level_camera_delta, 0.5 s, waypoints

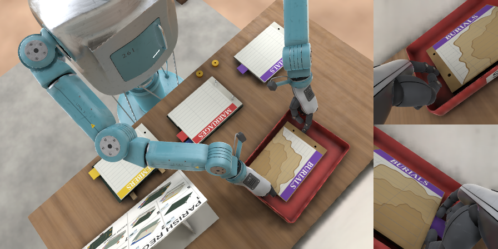R 135 890 117, 19 98 10, 74 -7 -67, 14, tips 17 27 106, 17 68 107, 6 45 65. L 256 870 336, -20 98 -1, -73 -14 66, 0, tips 33 -78 94, 36 -109 121, 5 -40 64. Base. Camera 1711, -10 94 34, 99 10 0

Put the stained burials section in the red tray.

R500500501500500500505t500496500i500503501m500500500 L500500500500501500500t500500501i493500500m500500500 B500500500
